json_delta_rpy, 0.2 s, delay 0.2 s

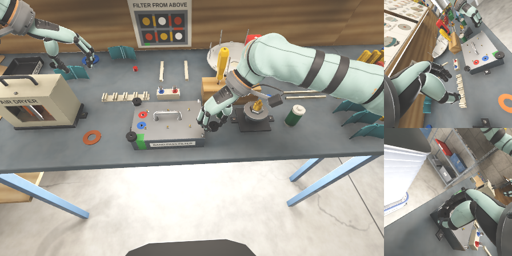R 442 -77 947, 0 -1 -100, -25 97 -1, 21, tips 13 21 104, 20 54 105, 5 55 105. L 563 262 1053, -1 0 -100, -45 89 1, 40, tips 13 -13 105, 20 -66 105, 5 -66 105. Base. Head -3 46. Camera 146 -3 1347, 59 -3 -81, -5 -100 1

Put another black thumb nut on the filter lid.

{"right": {"position": {"x": -0.7, "y": 7.8, "z": -3.5}, "rotation": {"roll": 0.1, "pitch": -0.1, "yaw": 0.7}, "grip": 0.07}}
